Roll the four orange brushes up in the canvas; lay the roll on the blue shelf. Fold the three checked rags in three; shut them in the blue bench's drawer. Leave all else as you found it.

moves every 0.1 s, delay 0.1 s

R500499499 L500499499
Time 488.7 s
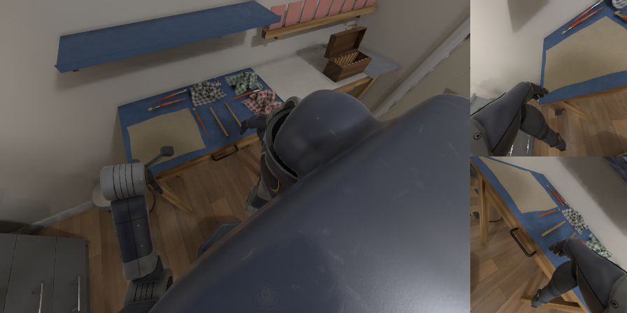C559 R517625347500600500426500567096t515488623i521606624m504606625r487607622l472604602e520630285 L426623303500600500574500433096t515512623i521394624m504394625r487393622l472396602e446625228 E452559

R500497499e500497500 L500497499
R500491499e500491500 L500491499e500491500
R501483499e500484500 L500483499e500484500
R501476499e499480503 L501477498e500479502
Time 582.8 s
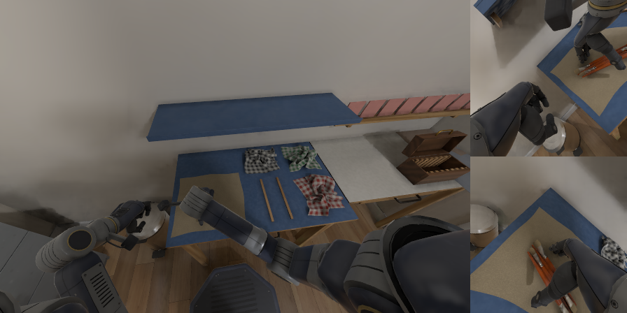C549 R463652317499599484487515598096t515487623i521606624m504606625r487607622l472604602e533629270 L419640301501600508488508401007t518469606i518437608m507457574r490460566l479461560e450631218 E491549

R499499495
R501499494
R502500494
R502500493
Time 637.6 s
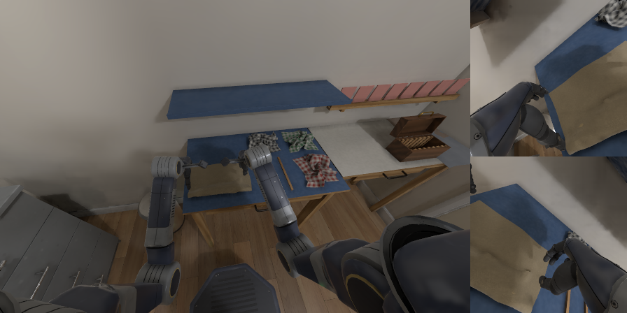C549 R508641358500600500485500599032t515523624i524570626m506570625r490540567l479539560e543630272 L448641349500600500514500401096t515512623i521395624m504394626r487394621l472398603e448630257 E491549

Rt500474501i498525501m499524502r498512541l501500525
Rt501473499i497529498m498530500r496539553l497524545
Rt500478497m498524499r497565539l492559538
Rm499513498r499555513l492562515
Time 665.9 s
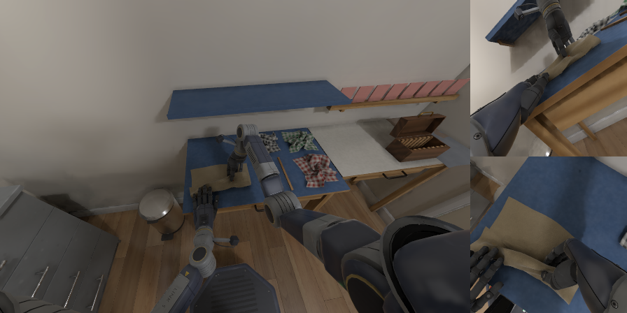C549 R494651353488571430477566571006t515535624i521557625m504556625r487565622l472553609e534614299 L471668320493587549513550414029t556396574i527357597m504347602r482356598l460377585e437626206 E491549

hold
hold
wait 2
L501501499
hold
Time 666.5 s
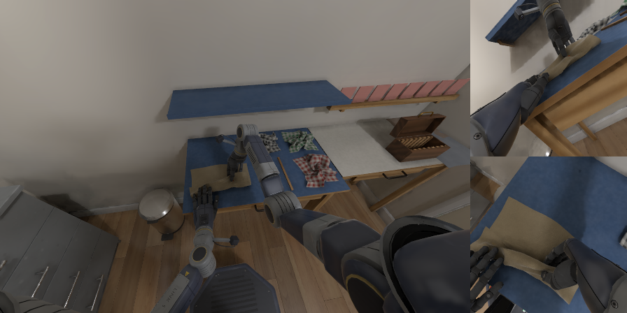C549 R494651353488571430477566571006t515535624i521557625m504556625r487565622l472553609e534614299 L471668320493587549513550414029t556396574i527357597m504347602r482356598l460377585e437626206 E491549

L500501499
hold
hold
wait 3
L500501499
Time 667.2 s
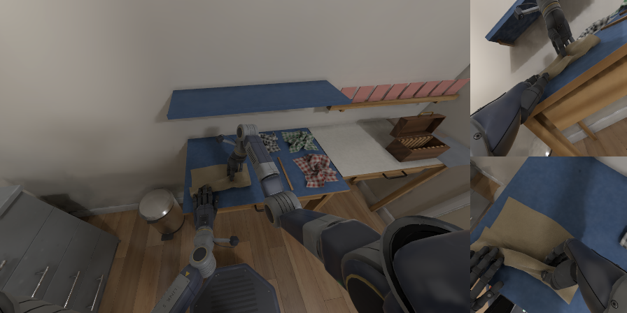C549 R494651353488571430477566571006t515535624i521557625m504556625r487565622l472553609e534614299 L471668320493587549513550414029t556396574i527357597m504347602r482356598l460377585e437626206 E491549

hold
hold
hold
L501501500
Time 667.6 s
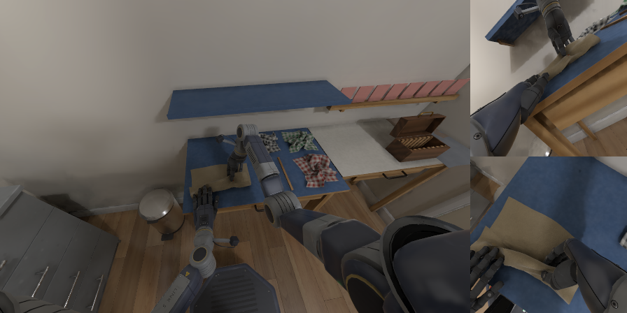C549 R494651353488571430477566571006t515535624i521557625m504556625r487565622l472553609e534614299 L471668320493587549513550414030t556396574i527356597m504347602r482356598l460377585e437626206 E491549

hold
L500501500
L500501501i500500501
L500501502
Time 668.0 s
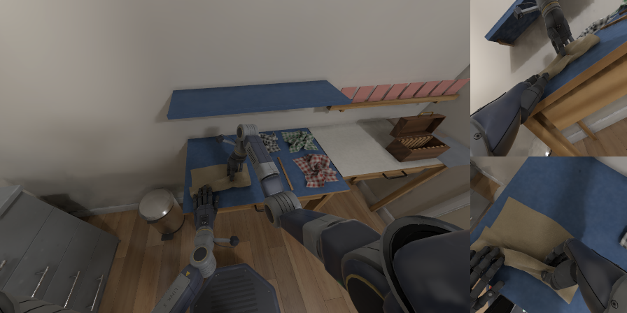C549 R494651353488571430477566571006t515535624i521557625m504556625r487565622l472553609e534614299 L471669321493587550513550414030t556396574i527356596m504347602r482355598l460377585e437626206 E491549

L500500503
L499500504i500502502
L499500504i500502502
L500500503
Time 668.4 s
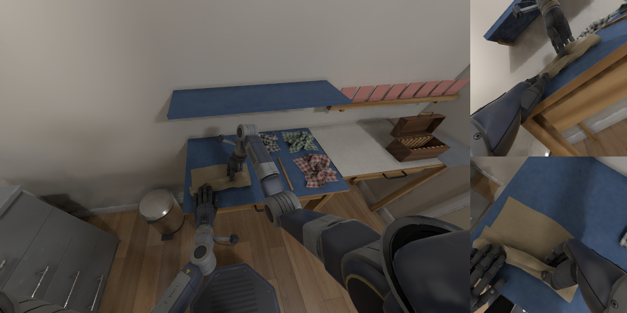C549 R494651353488571430477566571006t515535624i521557625m504556625r487565622l472553609e534614299 L470669322493587550513550414030t556396574i527355596m504347602r482355598l460377585e437627207 E491549

L500500503
L500500503
L500500503
L499500504
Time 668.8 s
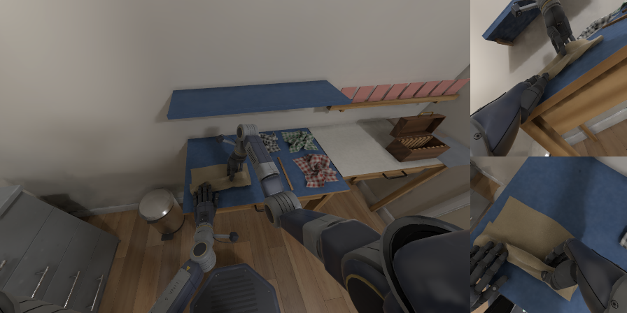C549 R494651353488571430477566571006t515535624i521557625m504556625r487565622l472553609e534614299 L470669324493587549513550414030t556396574i526356597m504347602r482355598l460377585e438627209 E491549

L499500504
L500500503
L500499503
L500499503i501501501
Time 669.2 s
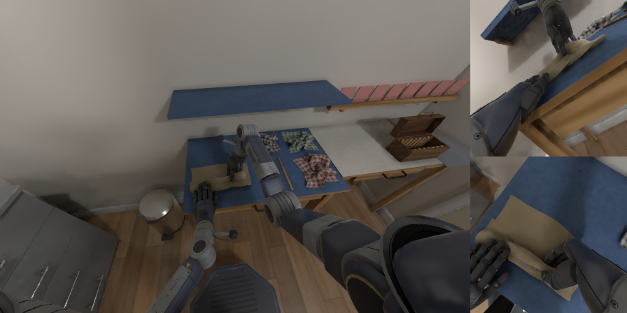C549 R494651353488571430477566571006t515535624i521557625m504556625r487565622l472553609e534614299 L470669326493587549513550414030t556396574i526357597m504347602r482355598l460377585e438628210 E491549

L499500504
L499500504
L500500503
hold
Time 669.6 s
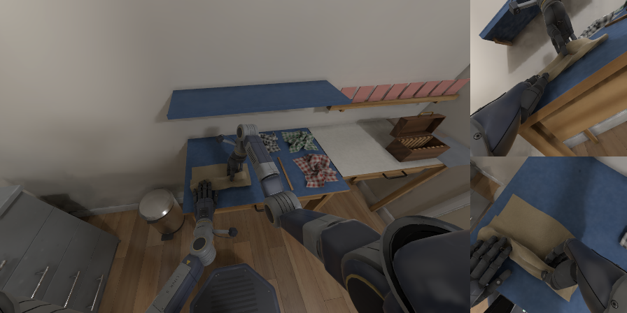C549 R494651353488571430477566571006t515535624i521557625m504556625r487565622l472553609e534614299 L470669328493587550513550414029t556396574i527357597m504347602r482355598l460377585e438629211 E491549

L500500500
hold
hold
Li501501500
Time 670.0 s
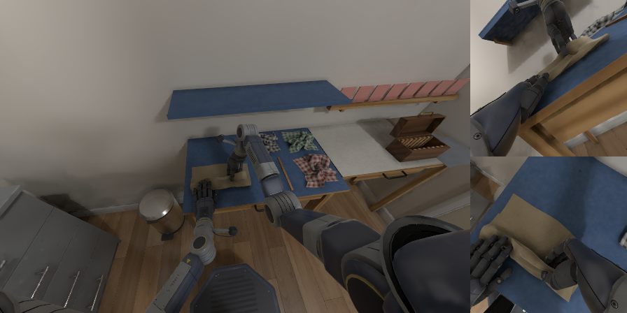C549 R494651353488571430477566571007t515535624i521557625m504556625r487565622l472553609e534614299 L470669328493587550513550414029t556396574i527357597m504347602r482355598l460377585e438629212 E491549

hold
hold
hold
Li500501502
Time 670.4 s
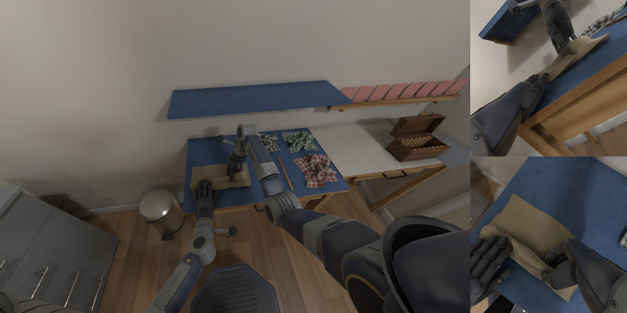C549 R494651353488571430477566571007t515535624i521558625m504556625r487565622l472553609e534614299 L470669328493587549513550414029t556396574i527357596m504347602r482355598l460377585e438629212 E491549

hold
Li500500501
hold
hold
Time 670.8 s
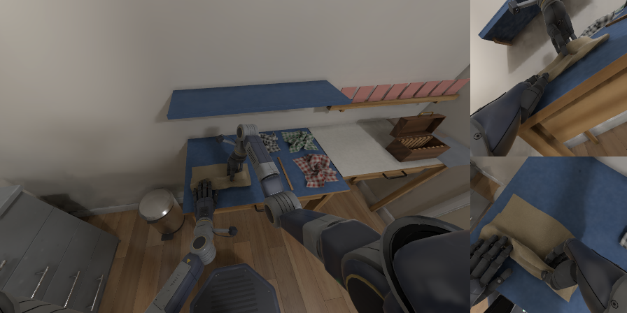C549 R494651353488571430477566571007t515535624i521558625m504556625r487565622l472553609e534614299 L470669328493587549513550414029t556396574i527357597m504347602r482355598l460377585e438629212 E491549

hold
Li500501501
hold
hold
hold
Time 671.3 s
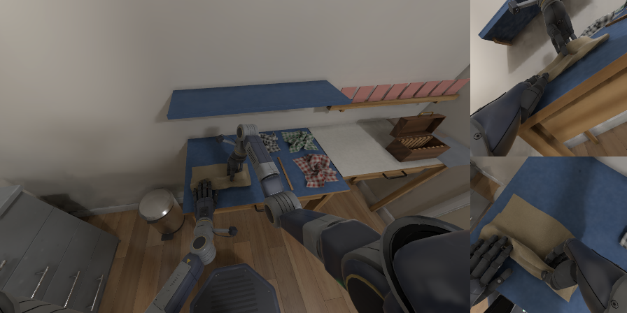C549 R494651353488571430477566571007t515535624i521558625m504556625r487565622l472553609e534614299 L470669328493587549513550414030t556396574i527357597m504347602r482355598l460377585e438629211 E491549

hold
hold
hold
hold
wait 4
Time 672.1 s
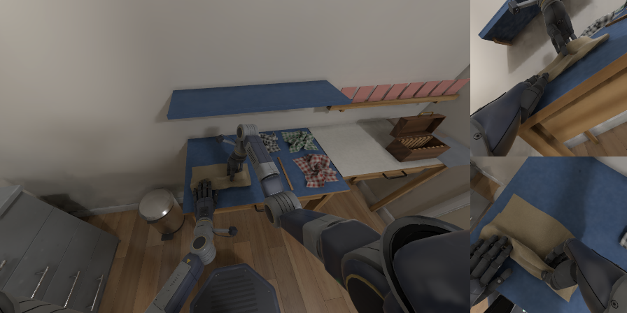C549 R494651353488571430477566571007t515535624i521558625m504556625r487565622l472553609e534614299 L470669328493587549513550414029t556396574i527357597m504347602r482355598l460377585e438629211 E491549

hold
hold
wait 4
Li501500500
hold
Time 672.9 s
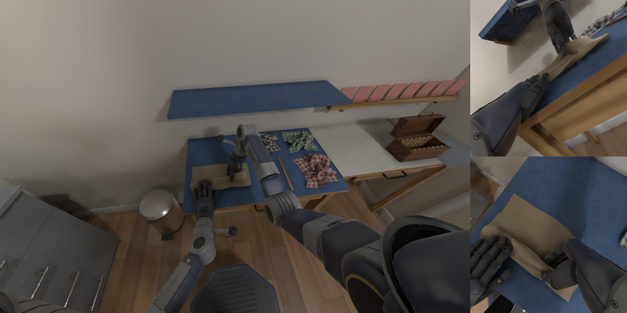C549 R494651353488571430477566571007t515535624i521558625m504556625r487565622l472553609e534614299 L470669328493587549513550414029t556396574i527357597m504347602r482355598l460377585e438629211 E491549

hold
hold
hold
hold
Li500501501
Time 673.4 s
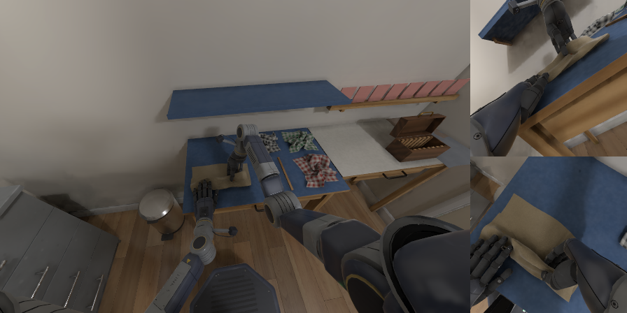C549 R494651353488571430477566571007t515535624i521558625m504556625r487565622l472553609e534614299 L470669328493587549513550414030t556396574i527356597m504347602r482355598l460377585e438629212 E491549

hold
hold
hold
hold
hold
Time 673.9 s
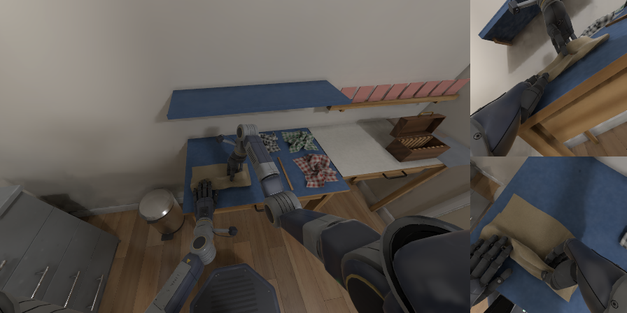C549 R494651353488571430477566571007t515535624i521558625m504556625r487565622l472553609e534614299 L470669328493587549513550414029t556396574i527357597m504347602r482355598l460377585e438629212 E491549

hold
hold
hold
hold
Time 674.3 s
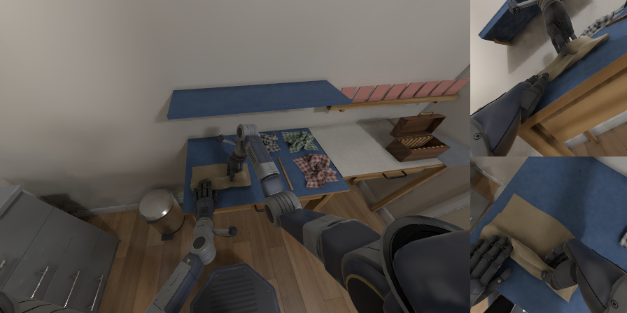C549 R494651353488571430477566571007t515535624i521558625m504556625r487565622l472553609e534614299 L470669328493587549513550414029t556396574i527357597m504347602r482355598l460377585e438629211 E491549

hold
hold
hold
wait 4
Li500500501
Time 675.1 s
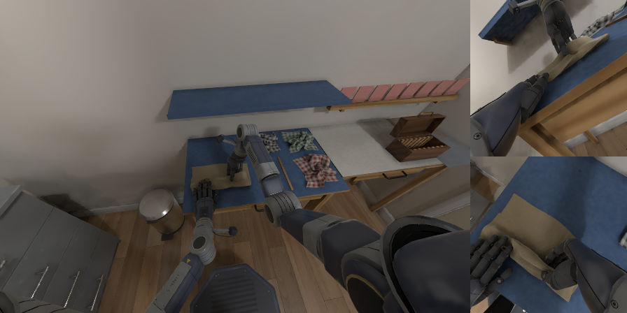C549 R494651353488571430477566571007t515535624i521558625m504556625r487565622l472553609e534614299 L470669328493587549513550414029t556396574i527357597m504347602r482355598l460377585e438629211 E491549

hold
hold
Li501499499
hold
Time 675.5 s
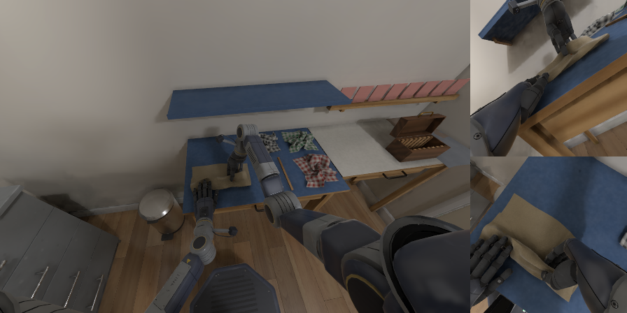C549 R494651353488571430477566571007t515535624i521558625m504556625r487565622l472553609e534614299 L470669328493587549513550414030t556396574i527356597m504347602r482355598l460377585e438629212 E491549

Li501499498
Li500499499
hold
Li500499498
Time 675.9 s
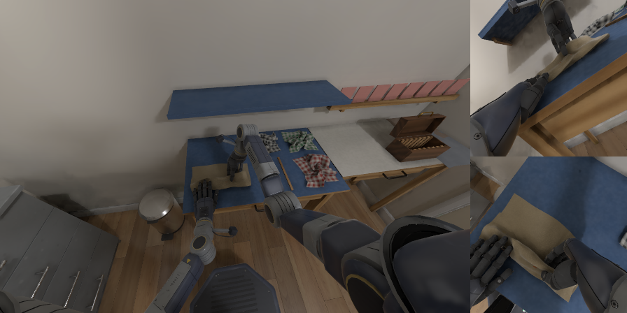C549 R494651353488571430477566571007t515535624i521558625m504556625r487565622l472553609e534614299 L470669328493587549513550414030t556396574i527356596m504347602r482355598l460377585e438629212 E491549

hold
hold
Li500500499
hold
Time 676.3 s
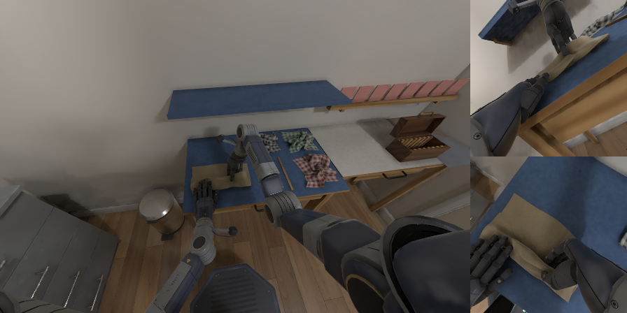C549 R494651353488571430477566571007t515535624i521558625m504556625r487565622l472553609e534614299 L470669328493587550513550414030t556396574i527356597m504347602r482355598l460377585e438629212 E491549

hold
hold
hold
hold
